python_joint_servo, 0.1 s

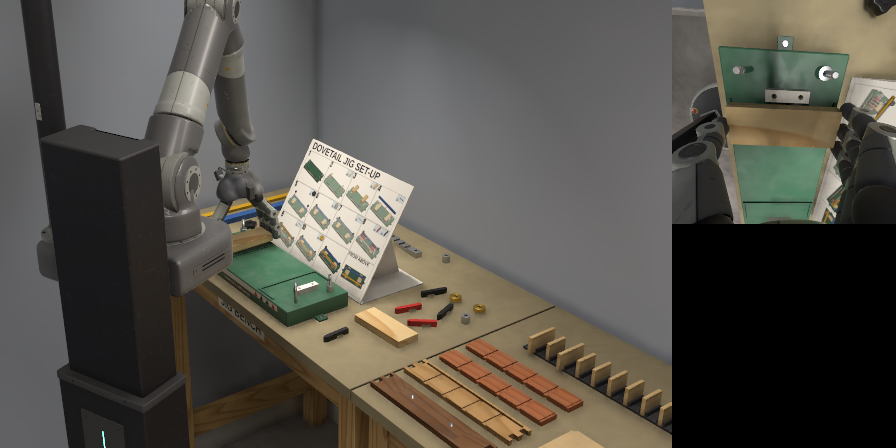R joints -14 38 8 117 -21 29 48, 509 164 77, 2 -1 -100, 92 -39 2, 145, tips 0 -86 177, 30 82 179, 0 82 178, -30 82 179. Torso joints 881. Base. Camera -1190 -1150 1053, 78 48 -40, 52 -85 0
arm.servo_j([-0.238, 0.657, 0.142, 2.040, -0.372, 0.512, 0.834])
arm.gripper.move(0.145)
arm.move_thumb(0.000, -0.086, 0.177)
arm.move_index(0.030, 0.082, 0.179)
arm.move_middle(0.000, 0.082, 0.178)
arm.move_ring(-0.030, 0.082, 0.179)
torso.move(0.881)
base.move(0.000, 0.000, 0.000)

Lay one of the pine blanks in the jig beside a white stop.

arm.servo_j([-0.253, 0.666, 0.133, 2.036, -0.373, 0.499, 0.850])
arm.gripper.move(0.130)
arm.move_thumb(0.000, -0.069, 0.181)
arm.move_index(0.030, 0.075, 0.181)
arm.move_middle(0.000, 0.072, 0.181)
arm.move_ring(-0.030, 0.075, 0.181)
